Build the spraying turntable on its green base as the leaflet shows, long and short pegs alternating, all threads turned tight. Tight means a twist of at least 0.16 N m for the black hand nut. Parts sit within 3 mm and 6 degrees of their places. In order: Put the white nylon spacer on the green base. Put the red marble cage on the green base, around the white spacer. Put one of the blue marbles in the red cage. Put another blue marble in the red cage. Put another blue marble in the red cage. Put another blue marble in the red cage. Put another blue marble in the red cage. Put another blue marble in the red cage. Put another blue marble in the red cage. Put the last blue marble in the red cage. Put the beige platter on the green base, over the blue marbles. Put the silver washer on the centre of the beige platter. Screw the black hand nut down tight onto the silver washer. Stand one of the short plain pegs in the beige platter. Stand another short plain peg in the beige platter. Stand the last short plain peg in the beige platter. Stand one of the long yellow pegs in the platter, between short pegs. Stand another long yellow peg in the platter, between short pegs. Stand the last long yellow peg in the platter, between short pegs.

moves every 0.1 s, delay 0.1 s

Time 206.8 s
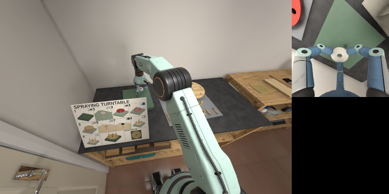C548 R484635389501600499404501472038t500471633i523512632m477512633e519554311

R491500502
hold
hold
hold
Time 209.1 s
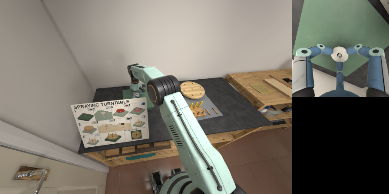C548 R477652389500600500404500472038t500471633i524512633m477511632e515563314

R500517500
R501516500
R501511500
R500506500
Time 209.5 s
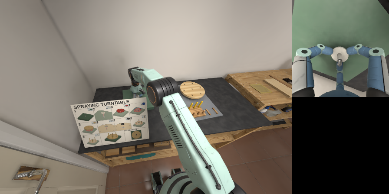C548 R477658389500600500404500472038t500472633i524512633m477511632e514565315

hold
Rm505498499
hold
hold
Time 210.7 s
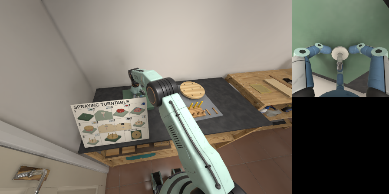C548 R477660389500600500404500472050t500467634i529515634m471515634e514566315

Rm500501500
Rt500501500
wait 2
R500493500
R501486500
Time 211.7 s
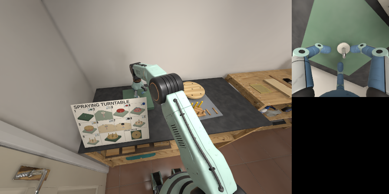C548 R482648390499600501403500474057t500465636i532519639m468518638e517560314

R552496511500509500500t500468508i529517505m472516505
R552499511499509499500t500465503i528516502m471517502
R553499511499509499500i519511500
R553500511500509500500m490506499
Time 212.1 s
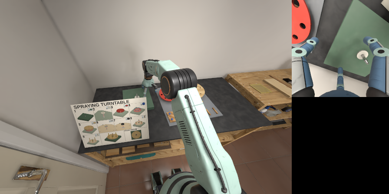C548 R504647395500600500401500487136t500426648i567538647m434538647e527555315

R552500510500508500500t500495499
R552500510500508499500
R552500511500509499500t500499500
R552500511500509499500
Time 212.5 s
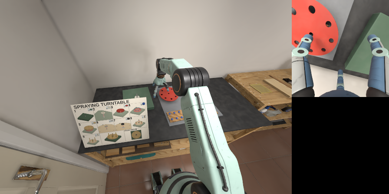C548 R528647399500600500400500500142t500417647i571541647m429541646e538555317

R548500510500508500500t500501500
R542500509500507500500
R531499506500505499500
R519500504500503499500
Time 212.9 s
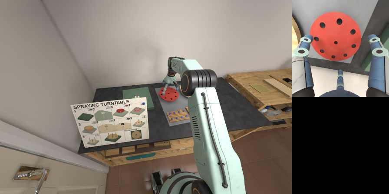C548 R547647404500600500401500512142t500418647i571541647m429541646e548558320

R509500502
hold
hold
hold
hold
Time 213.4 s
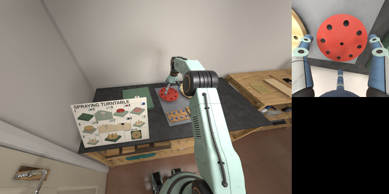C548 R551647404500600500401500513142t500418647i571541647m429541646e550560321

Rt500498499i502501499m499501499
Rt500491495i508505495m492504496
Rt500482488i517510489m484509489
Rt500477484i521512485m479512485
Rt500481485i517510486m482510486
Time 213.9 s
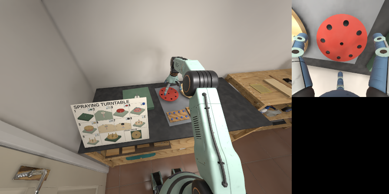C548 R551647404501600500401501513142t500405639i582547640m419547640e550560321

Rt500490491m489506491
hold
Ri502501498
hold
R499503500t500502501i498499502m502499501
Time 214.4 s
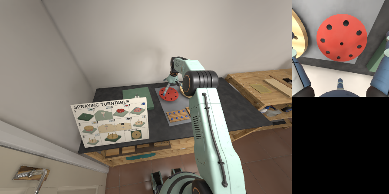C548 R551647404501600500401501513142t500391627i595555629m405555629e550560321

R499508499t500504503i494496505m506497504
R498516498t500502502i498499502m502499502
R498525497501500501500t500505504i494496505m506497505
R498528498t500500501i501500499m500500499
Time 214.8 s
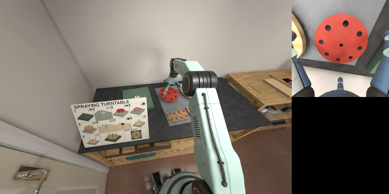C548 R550650404500600500401501513142t500394629i592553632m408553632e550561321

R500525499
R500520500
R500514500t500500499i501501499
R500508500
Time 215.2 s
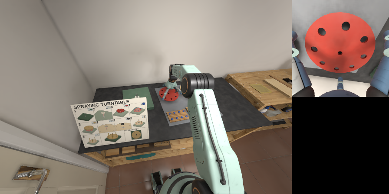C548 R550661403500600500401500513142t500394630i592553632m410552633e550564322

R500503500
R500501500
Rt500505505i494497503m506497504
Rt500511510i489494508m511494509
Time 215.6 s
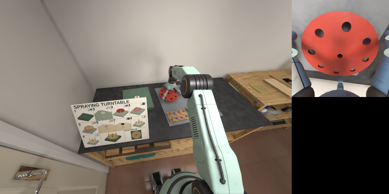C548 R550663403500600500401500513142t500395630i592553631m410552633e550566323

Rt500511509i489494508
Rt500513509i490494508m511493509
Rt500503501i498499501m504497502
Rt500506503i493496504m510494505
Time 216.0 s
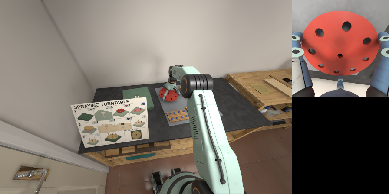C548 R550663403500600501401500513142t500403638i584549637m416549638e550565323

Rt500510504i488493506m515491507
Rt500512505i486491507m517490508
Ri486492507
hold
Rt500511506
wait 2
R500494500
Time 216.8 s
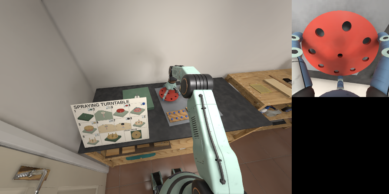C548 R550663403499600501401499513142t500404637i583548637m418548638e550565323

R499486500
R496472499
R490461497
R477461495500499500500
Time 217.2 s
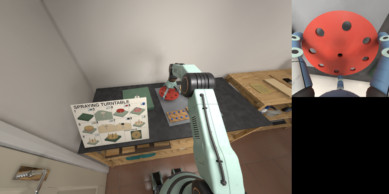C548 R549657403500600501401500513142t500404638i583548637m418548638e550562321

R463470492
R452482491499498500500
R447493490
R445498490500498500500
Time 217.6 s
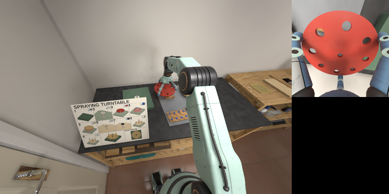C548 R535644400500600501401500512142t500404638i583548637m418548638e543553317

R446500490
R445500489500498500500
R446500490
R445500490500498501500
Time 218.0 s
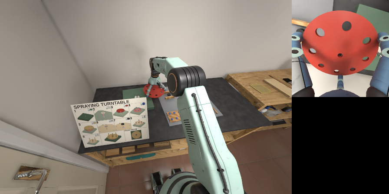C548 R511643395501600501400500509142t500404638i583548637m418548638e531552315

R447500490
R450499490500499500500
R456500491500499500500
R468500494
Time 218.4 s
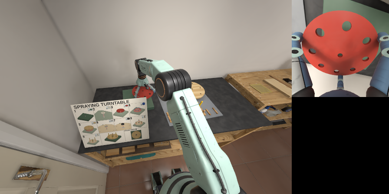C548 R488643391501600501400501507142t500404638i583548637m418548638e520556313

R481500496500499501500
R491500498
hold
hold
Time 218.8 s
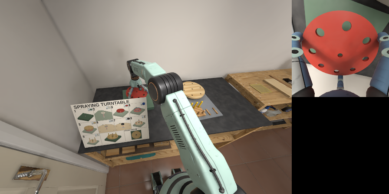C548 R478643389500600501400500506142t500404638i583548637m418548638e515559312

hold
hold
R500504501
R500509501
R500512501
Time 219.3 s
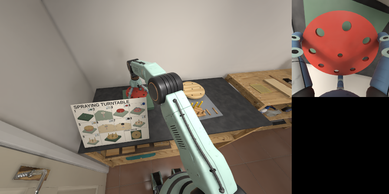C548 R478644389500600501400500506142t500404638i583548637m418548638e515559313

R500513501i487492507m516489508
R500512500
R500509500
R500505500
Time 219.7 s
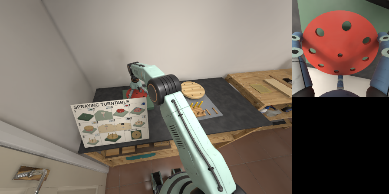C548 R478649389500600501400500506142t500403637i583548637m418547639e515561314

hold
hold
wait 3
R500500499
R500503499
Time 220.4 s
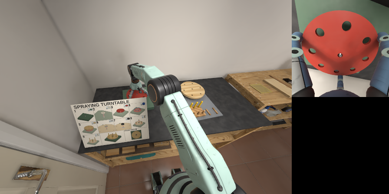C548 R478651389500600501400500506142t500403637i583548637m418547639e515562314

R500507500
R500513500
R500516500
R500514500
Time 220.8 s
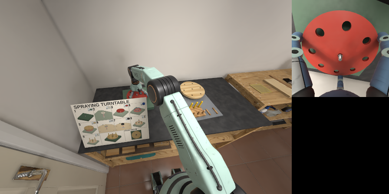C548 R478655389500600501400500506142t500403637i583548637m418547639e515563314

R500510500
R500506500
hold
hold
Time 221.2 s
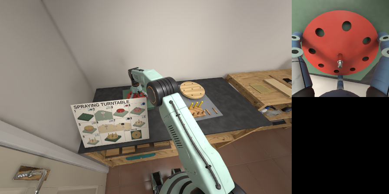C548 R478659389500600501400500506142t500403637i583548637m418547639e514565315

hold
Rt500506503i494497504m508495505
Rt500501500i500500501m500500501
Rt500498498i502501498m498501498
Rt500496497i503502497m497502497
Rt500493494i506503495m493504494
Ri505503496
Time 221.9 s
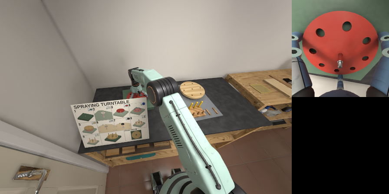C548 R478659389500600501400500506142t500401636i585549636m416548637e514565315

Rt500497497i503502498
hold
hold
Rt500500501
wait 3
R500494500
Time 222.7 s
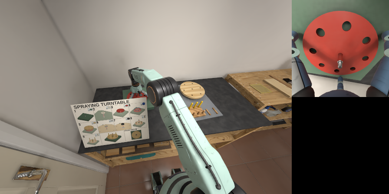C548 R478659389500600501400500506142t500396632i590552633m410552633e514565315

R500485500
R500472500
R503462499500501500500t500508506i494497504m506497504
R515461495499505500500t500514510i489494508m511494508
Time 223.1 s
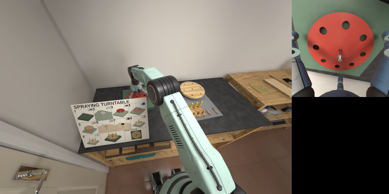C548 R478652389500600501400500506142t500396632i590552633m410552633e515562314

R528466490499511500500t500514509i490494508m511494508
R539481486500515500500t500512508i489493509m511494509
R546493483500517500500t500510506i490494507m509494507
R547499482499518500500i489494506m510494506
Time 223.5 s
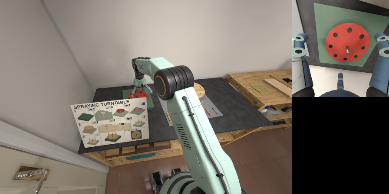C548 R489639385500600501402499520142t500411642i579546641m421546641e522548309

R547500481499519500500t500507502i489494503m511493503
R545500478499519500500t500506501i491495502m510494502
R543500476499518499500t500506500i489493500m511494500
R541500473499518499500t500505500i490494500m510495500
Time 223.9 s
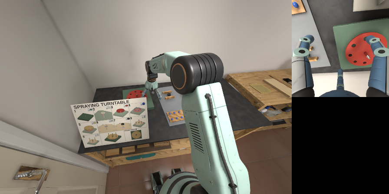C548 R509639377499600500412499547138t500421647i566538647m434538647e532535302

R539500471500518500500t500509500i491494500m509495500
R537500467500518500500t500509500i490494500m509494500
R535500464499518499500t500509500i490494500m509494500
R533500462499519499500t500508500i490495500m509495500
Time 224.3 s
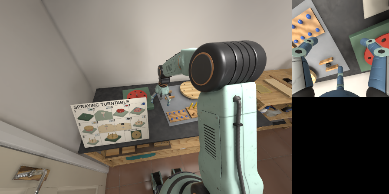C548 R526639364499600501428499569113t500431647i554531647m446531647e540525293

R531500461499519500500t500508500i490494500m510495500
R530501461499518500500t500508500i490494500m510495500
R529504463499517500500t500509500i490494500m510494500
R521516473499512499500t500509500i490494500m510494500
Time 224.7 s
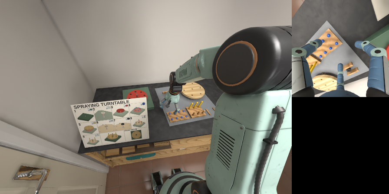C548 R541639347500600500451499587088t500441647i542524647m457525647e546517282

R511526485499506499500t500509500i489494500m511494500
R505525494499503500500t500509500i489494500m511494500
R502517499500501500500t500511500i489494500m511494500
R500509499t500512500i489494500m511493500
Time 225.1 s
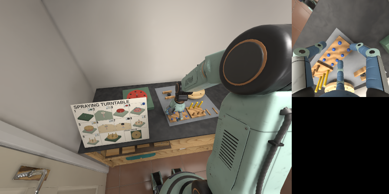C548 R547647339500600500462500593062t500453647i530517647m470518647e548517283

Rt500513500i495497500m510494500
Rt500513499i495497499m505497499
Rt500513499m503498499
Rt500502499m503498499
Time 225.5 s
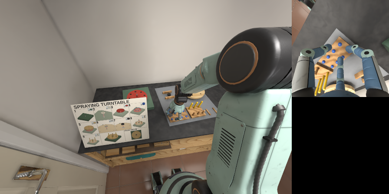C548 R547649339500600500462500592036t500468647i521512647m481511647e548518284

Rt500503499i493496498m507496498
Rt500504500i499499500m501500500
Rt500504501
Rt500503501i502501501m497502501
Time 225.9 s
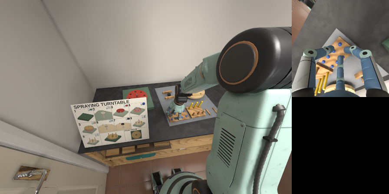C548 R547649339500600500462500592025t500475646i516509645m485508645e548518284

R500501500t500501500i499500500m500499500
R501505500t500504498i494497498m506496498
R501510500t500503499i498499499m502499499
R501518501t500501501i502501501m498502501
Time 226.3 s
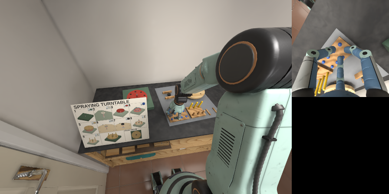C548 R547650339500600500462500592023t500478646i516509646m484509646e548518285

R501524501t500500501
R501523500m497502501
R500518500
R500514500
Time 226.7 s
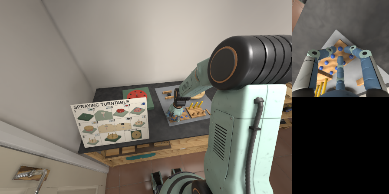C548 R548659339500600499462501592024t500480647i517510647m483510646e548523291

R500510500
R500505500
hold
hold
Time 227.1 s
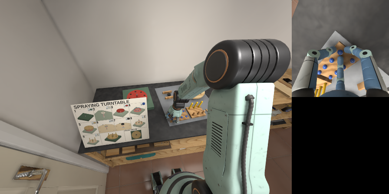C548 R548663339500600500462500593025t500479647i517510646m483510646e548525294

Ri497498501m503498501
hold
Ri496498500m504498500
Ri495498500m505497500
Ri495498500m505497500
Ri496498500m505497500
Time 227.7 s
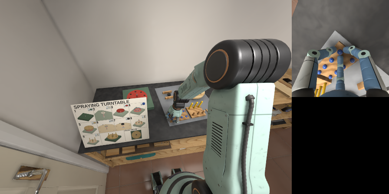C548 R548663339500600500462500593020t500480646i514508646m486508647e548525294

Ri495498500m505497500
Ri499500500m501500500
Rt500503498i495498497m505498497
Rt500507498i491496495m509495495
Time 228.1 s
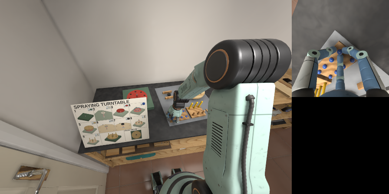C548 R548663339500600500462500593016t500480646i512506647m488506647e548525294

Rt500508497i489494494m512494494
hold
hold
Ri489495494
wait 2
R500496499
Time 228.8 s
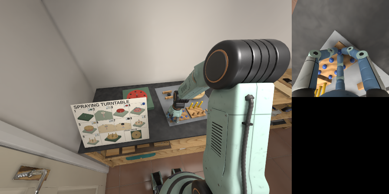C548 R548663339500600500462500592011t500484645i511506646m490505646e548525294

R500488499
R499475502
R497464506
R492460515
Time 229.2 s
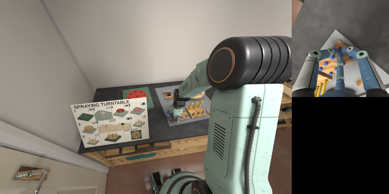C548 R548658339500600500462500592011t500484645i511505646m490505646e548522290

R487462526
R483473537
R479485544
R475494545
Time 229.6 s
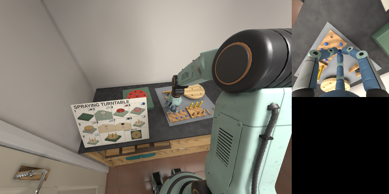C548 R542642350500600500462500592011t500484645i511505646m490505646e546519287

R471498543
R467500541
R464501538
R461501535
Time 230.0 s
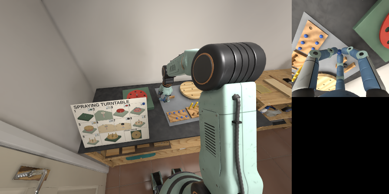C548 R529640369500600499462501592011t500484645i511505646m490505646e541529298

R459500533
R458500530
R457500528
R459500525
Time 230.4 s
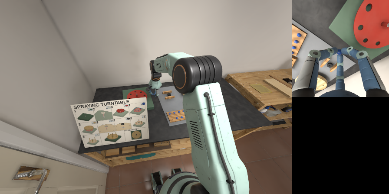C548 R512640383501600499462501592011t500484645i511505646m490505646e532541307

R462500521i490496495m511496494
R473501514
R484501509
R493500505
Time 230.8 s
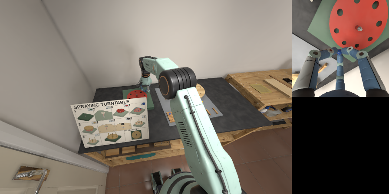C548 R496641392501600499462501592011t500484645i511505646m490505646e525554314

hold
hold
hold
hold
